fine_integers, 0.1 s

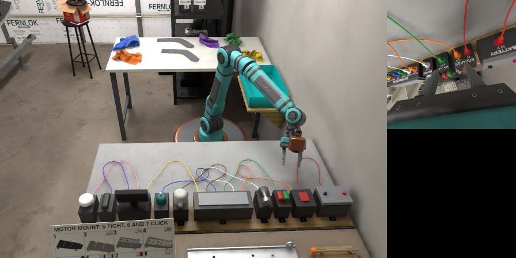R 758 387 143, 71 -5 -70, 7 100 0, 60. Camera 1807 1 1209, -76 -6 -65, -9 100 1
75828,38670,14291,817,23498,-373,6012

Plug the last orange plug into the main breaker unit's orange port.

70743,37824,17354,2033,22306,-1063,6012
